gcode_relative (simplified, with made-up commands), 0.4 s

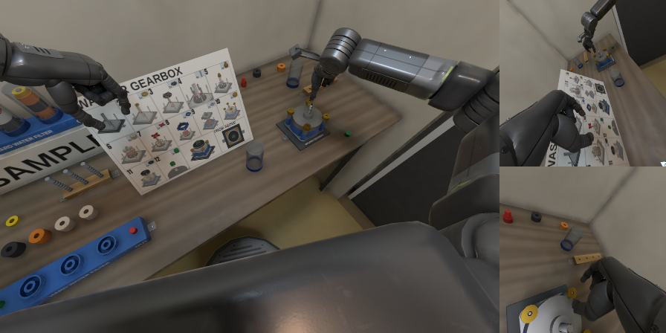R 562 -346 125, 0 0 -100, 89 -47 0, 23, tips 14 20 124, 16 73 125, 6 44 70, -10 40 62, -22 40 56. L 379 188 302, 0 0 -100, -59 81 0, 21, tips 15 -21 125, 15 -72 126, 6 -43 74, -10 -40 66, -21 -39 60. Base. Head -12 59. Camera 71 -14 566, 48 -11 -87, -21 -98 1

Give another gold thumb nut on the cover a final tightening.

T1 G91 G1 X-29.4 Y-11.6 Z10.4 A-0.1 B-0.1 C14.9 S22.1
T1 M100 (middle) 0.0 0.1 1.0
T1 M100 (ring) 0.1 0.3 1.4
T1 M100 (little) 0.1 -0.1 1.3
T2 G91 G1 X0.3 Y0.3 Z-0.1
